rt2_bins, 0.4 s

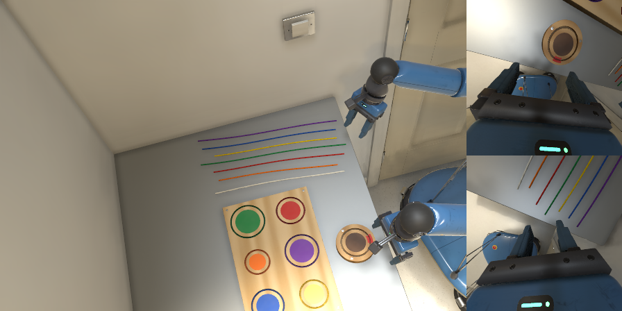R 412 -306 867, 40 9 -91, 34 -94 6, 47. L 525 53 901, 15 -16 -98, -6 -99 15, 94. Camera 894 424 2384, -7 -48 -88, -90 40 -15

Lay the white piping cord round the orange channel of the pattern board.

0 187 174 129 149 90 101 190 128 128 128 128 128 128 0
